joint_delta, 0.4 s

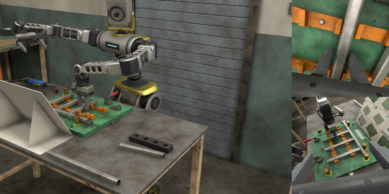R joints 102 73 -90 86 -25 82 -74, 437 -270 304, 2 91 -42, 100 -2 0, 110. L joints 90 30 -101 110 -94 79 91, 384 77 46, 0 0 -100, 19 -98 0, 34. Torso joints 362. Base. Camera 1321 1393 726, -68 -63 -36, -69 73 2

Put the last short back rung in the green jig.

R495502498503500496493500 L518504507505519510494500 T505 B500500500
